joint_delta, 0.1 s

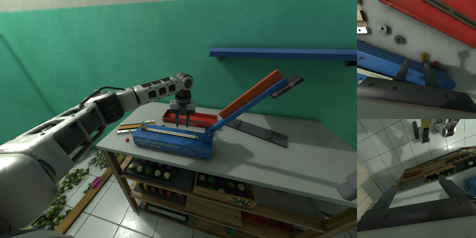R joints 128 66 -103 126 -65 99 -120, 319 -251 221, 0 0 -100, 0 100 0, 110. L joints 84 28 -78 64 81 -96 -128, 567 196 82, 0 0 -100, 30 -95 0, 37. Torso joints 389. Base. Camera 122 34 431, 77 32 -56, 38 -93 0

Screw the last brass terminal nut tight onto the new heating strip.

R506497504495508506500500 L498446463434508541467500 T495 B500500500
